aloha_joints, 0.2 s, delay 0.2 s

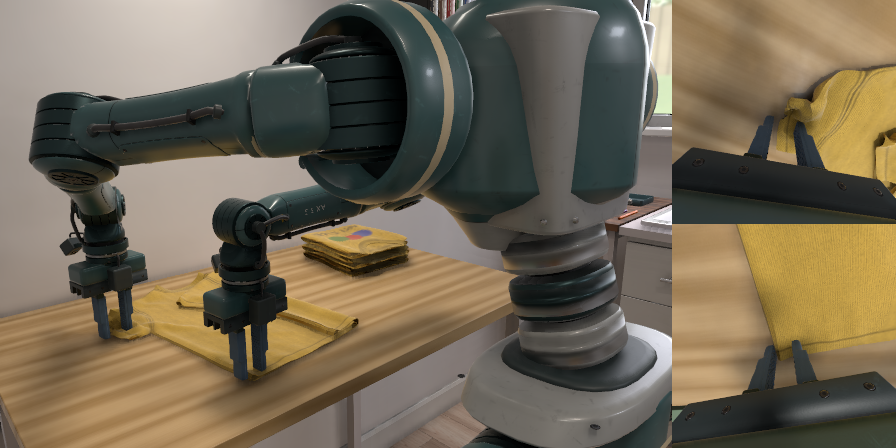R joints 62 -23 -93 68 -117 88 86, 297 214 819, 0 1 -100, 13 -99 -1, 23. L joints 85 36 -113 60 99 -65 34, 572 309 817, 1 1 -100, 19 -98 0, 29. Torso joints 404. Base. Camera -305 561 1186, 74 -63 -23, -65 -76 -2
[1.484, 0.628, -1.980, 1.055, 1.734, -1.129, 0.594, 0.27, 1.075, -0.406, -1.628, 1.192, -2.048, 1.528, 1.493, 0.21, 0.404, 0.000, 0.000, 0.000]

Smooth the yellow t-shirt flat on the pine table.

[1.472, 0.621, -1.978, 1.039, 1.735, -1.125, 0.587, 0.27, 1.068, -0.406, -1.634, 1.184, -2.051, 1.519, 1.489, 0.21, 0.403, 0.000, 0.000, 0.000]
